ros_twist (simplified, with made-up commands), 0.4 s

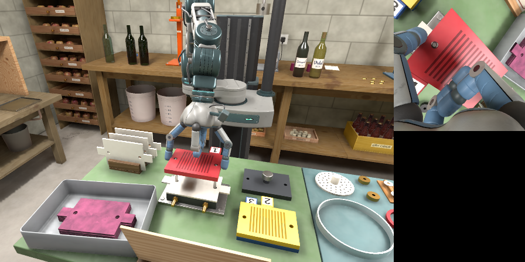R 586 -39 126, 34 -1 -94, -2 -100 0, 138, tips 0 -75 157, -23 0 97, 0 82 156, 14 0 130. Base. Camera 1117 77 510, -86 -19 -48, -22 98 1

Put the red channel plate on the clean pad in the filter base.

twist: {linear: {x: -0.001, y: 0.001, z: -0.120}, angular: {x: 0.00, y: 0.00, z: 0.00}}
gripper: {position: 0.123}
thumb: {thumb_x: 0.000, thumb_y: 0.000, thumb_z: 0.000}
index: {index_x: 0.000, index_y: 0.000, index_z: 0.000}
middle: {middle_x: 0.000, middle_y: 0.000, middle_z: 0.000}
ring: {ring_x: 0.000, ring_y: 0.000, ring_z: 0.000}
cmd_vel: {linear: {x: 0.000, y: 0.000}, angular: {z: 0.000}}
